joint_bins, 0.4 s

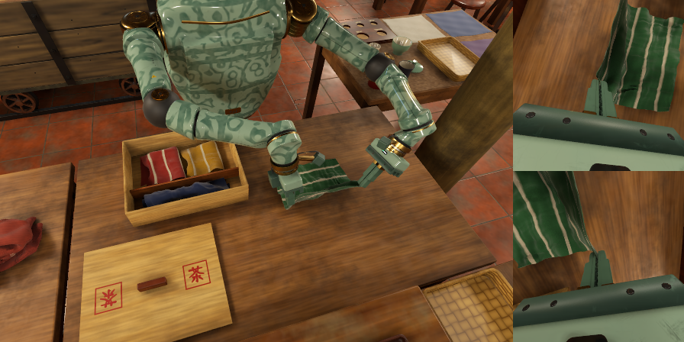R joints 97 1 -93 66 104 -88 3, 595 56 105, 23 13 -96, 97 -2 23, 2. L joints 67 51 -50 78 123 -91 -47, 594 287 99, 18 -56 -81, -98 -5 -18, 2. Torso joints 268. Base. Camera 983 -174 813, -57 19 -80, 28 96 3

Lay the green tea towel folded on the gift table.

136 133 122 159 126 122 157 0 117 149 133 161 127 140 136 0 128 128 128 128
